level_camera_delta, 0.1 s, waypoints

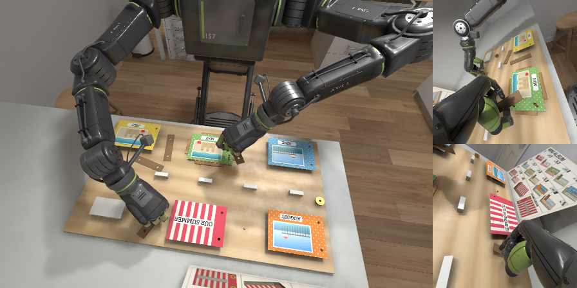R -144 605 170, 0 100 0, 79 0 -61, 0, tips 21 44 80, 18 48 125, 6 43 74, -10 40 66, -22 39 60. L 60 552 344, -3 100 5, 95 1 32, 10, tips 18 -29 107, 18 -64 108, 6 -45 63, -10 -43 56, -22 -42 51. Base. Camera 636, 1 84 54, 100 -2 0

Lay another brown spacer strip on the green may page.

R499500501501500500500t500500500i499500500m500500500r500500500l500500500 L498503508500517500490t500496498i501506497m500500500r500500500l500500500 B500500500
